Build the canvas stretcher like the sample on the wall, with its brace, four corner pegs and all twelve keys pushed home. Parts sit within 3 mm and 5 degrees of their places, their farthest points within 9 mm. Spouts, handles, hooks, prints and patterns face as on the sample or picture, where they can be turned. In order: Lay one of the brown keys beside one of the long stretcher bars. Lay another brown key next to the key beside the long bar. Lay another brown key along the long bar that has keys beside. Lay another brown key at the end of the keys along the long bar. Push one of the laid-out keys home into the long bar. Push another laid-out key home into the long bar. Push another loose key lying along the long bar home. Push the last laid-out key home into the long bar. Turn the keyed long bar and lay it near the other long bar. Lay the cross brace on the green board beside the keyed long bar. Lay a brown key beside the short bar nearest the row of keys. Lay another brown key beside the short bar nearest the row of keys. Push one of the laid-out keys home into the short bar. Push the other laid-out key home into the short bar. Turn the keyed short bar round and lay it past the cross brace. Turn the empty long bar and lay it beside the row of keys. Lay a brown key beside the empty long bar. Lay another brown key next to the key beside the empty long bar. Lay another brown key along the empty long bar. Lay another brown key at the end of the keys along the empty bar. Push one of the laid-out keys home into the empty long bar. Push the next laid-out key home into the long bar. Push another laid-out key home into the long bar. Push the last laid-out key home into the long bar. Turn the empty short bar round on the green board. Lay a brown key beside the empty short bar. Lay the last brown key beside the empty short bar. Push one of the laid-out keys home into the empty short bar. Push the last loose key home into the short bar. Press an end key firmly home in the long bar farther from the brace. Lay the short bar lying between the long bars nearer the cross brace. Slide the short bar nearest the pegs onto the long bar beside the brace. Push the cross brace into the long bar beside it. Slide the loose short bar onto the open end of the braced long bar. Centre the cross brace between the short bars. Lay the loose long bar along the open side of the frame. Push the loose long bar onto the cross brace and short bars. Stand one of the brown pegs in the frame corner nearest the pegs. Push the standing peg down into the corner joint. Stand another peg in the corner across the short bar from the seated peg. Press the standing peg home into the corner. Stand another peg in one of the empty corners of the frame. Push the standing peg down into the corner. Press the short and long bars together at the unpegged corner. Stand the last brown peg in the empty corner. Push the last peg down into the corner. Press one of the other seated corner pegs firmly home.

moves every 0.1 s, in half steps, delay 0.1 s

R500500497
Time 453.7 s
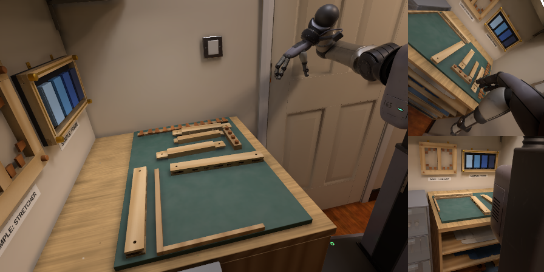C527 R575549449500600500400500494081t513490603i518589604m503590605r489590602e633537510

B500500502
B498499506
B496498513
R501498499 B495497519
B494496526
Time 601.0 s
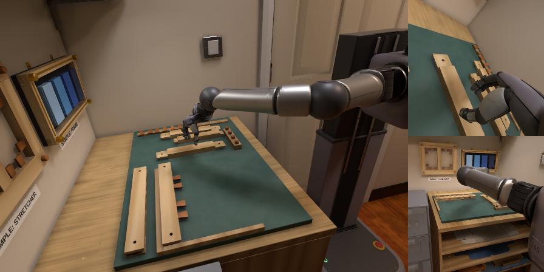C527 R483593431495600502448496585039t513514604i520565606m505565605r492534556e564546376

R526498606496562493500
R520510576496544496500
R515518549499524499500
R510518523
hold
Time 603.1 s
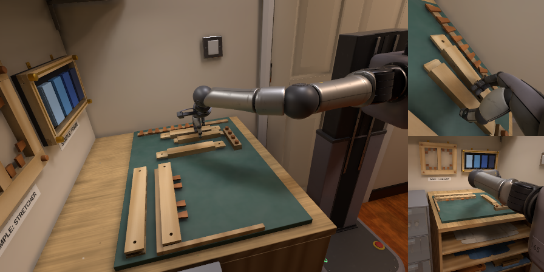C527 R488600449500600500479500598039t513514604i520565606m505565605r492534556e558550387

R503512503t500505500i500494500m500496500
Rt500504500i500494500m500496501
Rt500504500i500494500
Rt500499500i500499500m500496501
Rm500495500
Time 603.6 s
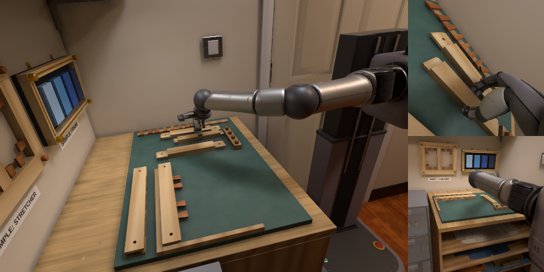C527 R488601450499600502479498598028t513518605i520558606m506560605r492534556e558550387

Rm500495500
R502512496496500498500m499497500
Rt500509498i500495499m499499499r500500499
Rt501517497i499492498m499497499r500500497
Rt501521495i499491497m500495498
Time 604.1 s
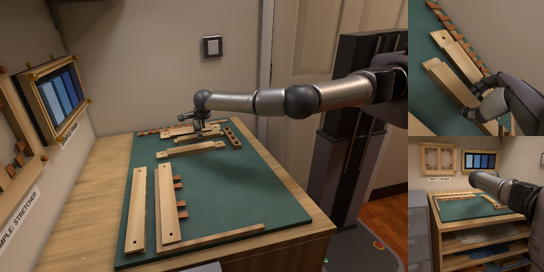C527 R487601450500600502479498598027t513517604i520556605m505556605r492534555e558550387

R503500500t501519495m500494498
R503478500i499491497r500500498
R504454486i499491498r500500498
R508436458m499492498r500500498
R515438421
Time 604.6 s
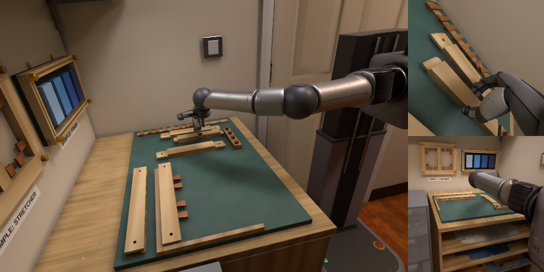C527 R487598449500600500479500598025t512519604i520557605m506557605r492534551e558549385

R520458391t502517496r500500498
R522478372
R521490362
R524496360r500501498e550508433
R526498358499500499500
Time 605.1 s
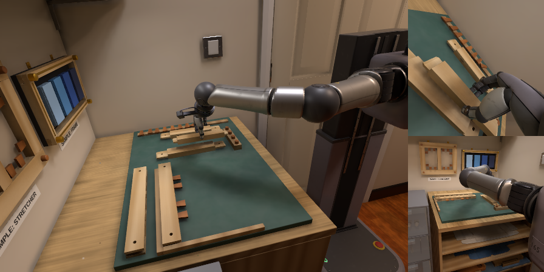C527 R490591429500600500479500598025t512519604i520556605m505557605r492534549e565548374

R526500358
R524500357
R523498358i498490497r500501499
R523498358
R524498362497502500500e530506476
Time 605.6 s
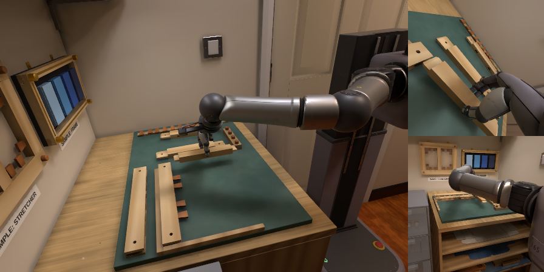C527 R495591397500600500479500598025t512519604i520556605m505557605r492535547e577549361

R522500369e518510484
R520506391
R515520421
R510534451
R505546476
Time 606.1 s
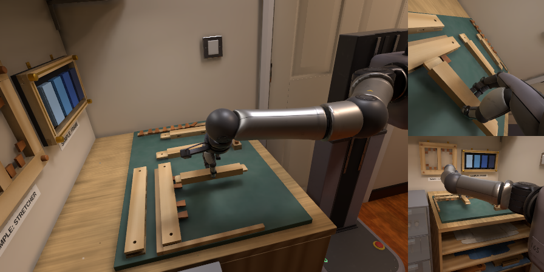C527 R499593374500600499480501598025t512519604i519556605m505556605r492536547e580551359

R503550492
R501550499
R503542500
hold
hold
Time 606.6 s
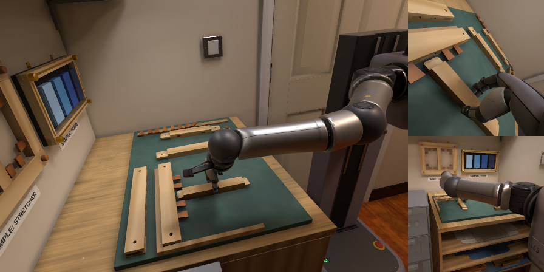C527 R499602372500600499480501598025t512519604i519556605m505556605r492536547e580555359

hold
hold
hold
R497506503
R496506504
R494506505
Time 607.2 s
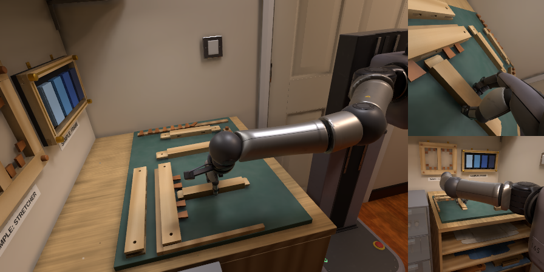C527 R499603372500600499480501598025t513519604i519556605m505556605r492536547e580555359

hold
hold
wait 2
R497504503
R496504504t501518495i500492498m500494498
hold
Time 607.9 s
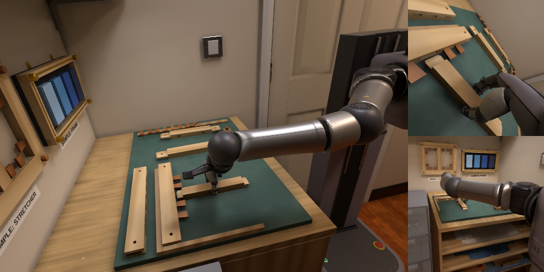C527 R498603372500600499480501598025t512518605i519556605m505556605r492536547e579555360

hold
R498504504
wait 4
R498502504
hold
hold
hold
R497504503
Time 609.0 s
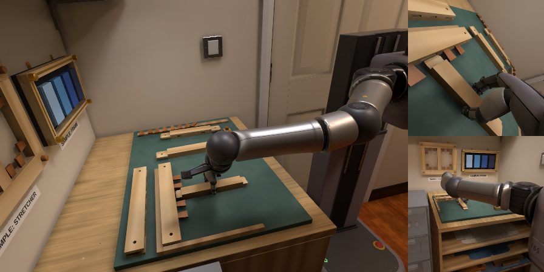C527 R498603373501600499480501598025t512518604i520555605m505556605r492536547e578555360

R491504502
R489504502
R489504499
R492502500
R494502500t504518496i498491498
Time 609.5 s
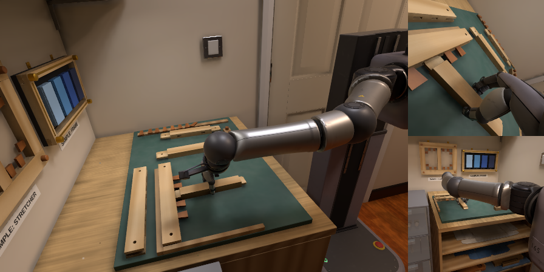C527 R496603373501600499480501598025t510519604i520556605m505556605r492536547e576555362

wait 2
Rt505514497i499493498m500495498
Rt502505499i500498499m500498499
Rt500499500i500501500m500501500
Rt500498500i500502500m500502500
Rt500497500i500504500m500504500
Rt500497500i501505500m500505500
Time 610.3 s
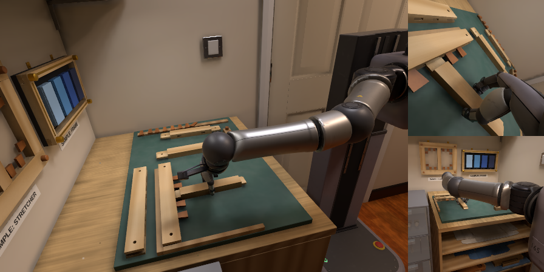C527 R496604373501600499480501598029t509516604i519556605m505558605r492536547e576555362

Rt502495500i501511500m500508500r500499504
Rt502498500i501512500m500508500
Rt502500500i501511500m500507500r500500505
Rt502501500r500499505
R501498501i501504501m500503501
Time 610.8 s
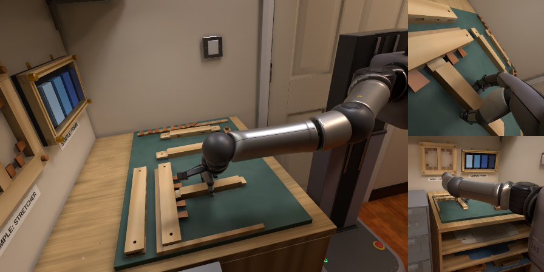C527 R496604373500600499480501598042t511513604i520568605m505567604r492535552e576555362

R501484501i501502501r500499503
R501470501i500500501
R501460501i500497500m500499500
R503458500i499495500m500497500
R503470500
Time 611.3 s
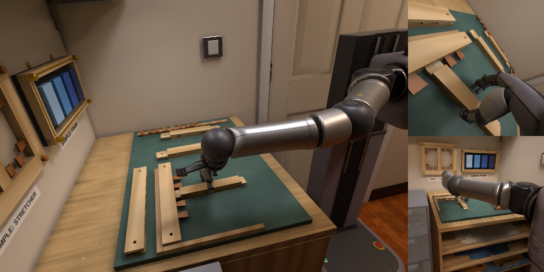C527 R495600373501600499480502598043t512513604i520569606m505568605r492534555e576553362

hold
hold
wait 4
R503498503
hold
hold
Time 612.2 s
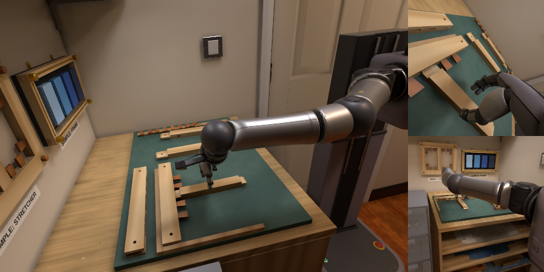C527 R495597373501600499480501598040t512513604i520566606m505566605r492534555e576552362

hold
Rt500499501i500501500m500499500
Rt500494501i499507501m499491496
Rt500486501i496515500m499478483
Rt500481499i495519498m500474467
Rt500483498i494516497m501482464
hold
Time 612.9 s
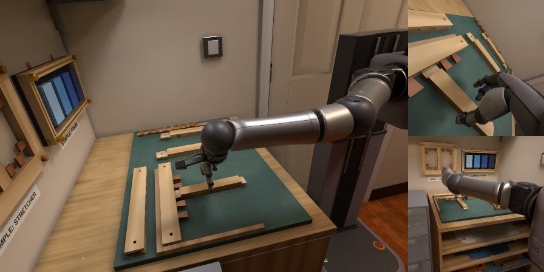C527 R495597373501600499480502598049t512500605i516580606m504544587r492534555e576552362

Rm500499491
Rm500500496
hold
hold
R501486513500498500500
R499476528500494500500t500503501i500493501e506496497
